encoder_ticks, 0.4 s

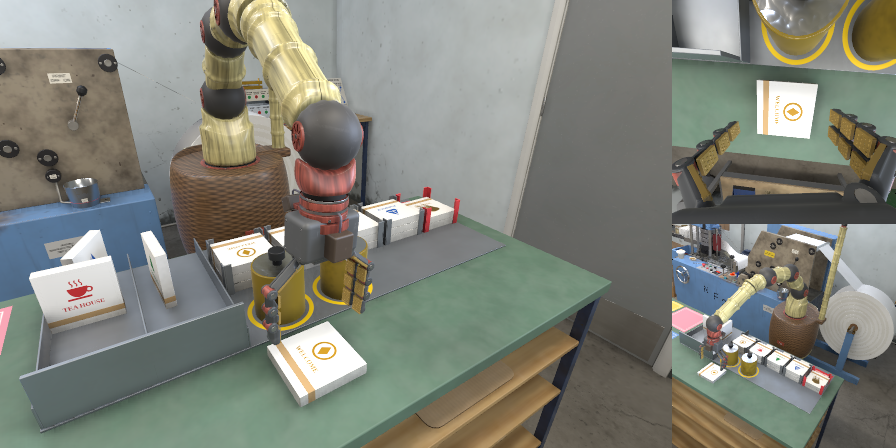R joints 7 42 30 45 -5 62 -12, 793 -118 82, 0 -8 -100, -12 99 -8, 132. Torso joints 249. Base. Camera 1180 -328 456, -76 48 -43, 53 85 1
2131,2527,2391,2559,1993,2754,1915,132,249,0,0,2048

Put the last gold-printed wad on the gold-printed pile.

2153,2545,2387,2551,2050,2753,1944,132,249,0,0,2048
